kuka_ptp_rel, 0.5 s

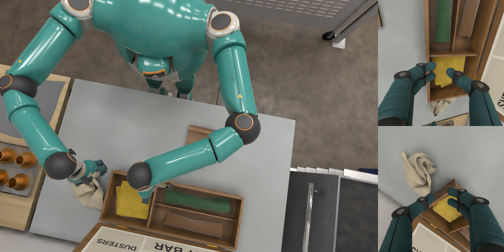R joints 94 45 -62 80 81 -94 -85, 577 -125 1005, 16 -1 -99, -75 65 -13, 24, tips 0 -21 146, 12 20 147, -12 20 146. L joints 107 45 -82 83 -90 79 60, 582 89 1007, 25 0 -97, 97 -1 25, 20, tips 0 19 145, 12 -18 147, -12 -18 147. Torso joints 468. Base. Camera 462 205 1804, -16 -3 -99, -20 98 0

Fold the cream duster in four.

R: PTP_REL {A1 -1.76, A2 1.81, A3 1.74, A4 0.87, A5 0.14, A6 -0.72, A7 16.61}
R: GRIP(25.0)
L: GRIP(19.5)
